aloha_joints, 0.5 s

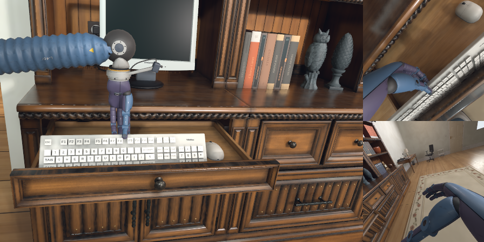R joints 50 28 -23 135 44 -90 95, 608 -45 365, 17 82 -54, 97 -25 -8, 116, tips 15 -27 139, 23 111 142, 6 111 142, -11 111 137. L joints -39 69 54 110 -100 99 -87, 421 706 127, 0 -63 -77, 0 -77 63, 9, tips 15 -41 144, 23 -65 142, 6 -65 142, -10 -65 137. Torso joints 235. Camera 369 -43 455, 25 90 -35, 97 -24 9
[-0.685, 1.207, 0.937, 1.912, -1.740, 1.721, -1.524, 0.08, 0.015, -0.041, 0.144, 0.023, -0.065, 0.142, 0.006, -0.065, 0.142, -0.010, -0.065, 0.137, 0.879, 0.484, -0.398, 2.360, 0.769, -1.566, 1.662, 1.00, 0.015, -0.027, 0.139, 0.023, 0.111, 0.142, 0.006, 0.111, 0.142, -0.011, 0.111, 0.137, 0.235]

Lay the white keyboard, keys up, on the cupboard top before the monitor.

[-0.726, 1.230, 0.980, 2.030, -1.953, 1.779, -1.442, 0.00, 0.018, -0.073, 0.136, 0.020, -0.043, 0.134, 0.005, -0.053, 0.138, -0.010, -0.061, 0.136, 0.879, 0.484, -0.398, 2.360, 0.769, -1.566, 1.663, 1.00, 0.015, -0.027, 0.139, 0.023, 0.111, 0.142, 0.006, 0.111, 0.142, -0.011, 0.111, 0.137, 0.235]
